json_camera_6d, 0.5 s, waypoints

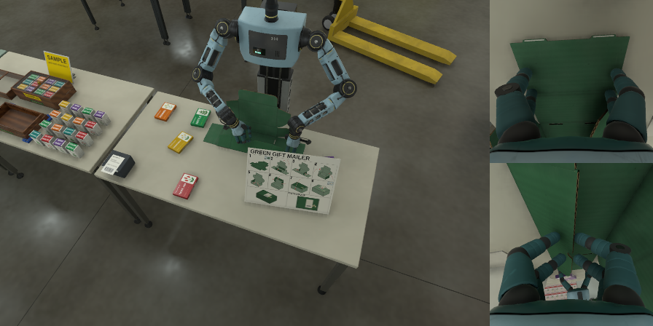R 13 -137 1697, 49 50 71, 29 -86 41, 18, tips 19 -23 128, 19 11 125, -19 11 125, -19 -16 127. L 265 -69 1692, 4 56 83, -38 78 -50, 112, tips 18 64 131, 19 -64 131, -19 -65 132, -19 64 131. Base. Camera 2190, -4 -56 -83
{"right": {"position": [0.013, -0.137, 1.697], "rotation": [-0.823, 0.000, 0.568, 0.286, -0.864, 0.414], "gripper": 0.018, "thumb": [0.019, -0.023, 0.128], "index": [0.019, 0.011, 0.125], "middle": [-0.019, 0.011, 0.125], "ring": [-0.019, -0.016, 0.127]}, "left": {"position": [0.265, -0.069, 1.692], "rotation": [0.926, 0.290, -0.242, -0.375, 0.779, -0.503], "gripper": 0.112, "thumb": [0.018, 0.064, 0.131], "index": [0.019, -0.064, 0.131], "middle": [-0.019, -0.065, 0.132], "ring": [-0.019, 0.064, 0.131]}, "base": [0.000, 0.000, 0.000]}

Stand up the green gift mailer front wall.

{"right": {"position": [0.014, -0.135, 1.702], "rotation": [-0.821, -0.003, 0.571, 0.286, -0.868, 0.406], "gripper": 0.018, "thumb": [0.019, -0.020, 0.129], "index": [0.019, 0.014, 0.126], "middle": [-0.019, 0.014, 0.126], "ring": [-0.019, -0.019, 0.128]}, "left": {"position": [0.267, -0.063, 1.699], "rotation": [0.930, 0.280, -0.239, -0.366, 0.782, -0.504], "gripper": 0.097, "thumb": [0.020, 0.062, 0.131], "index": [0.019, -0.061, 0.132], "middle": [-0.019, -0.058, 0.133], "ring": [-0.019, 0.064, 0.131]}, "base": [0.000, 0.000, 0.000]}
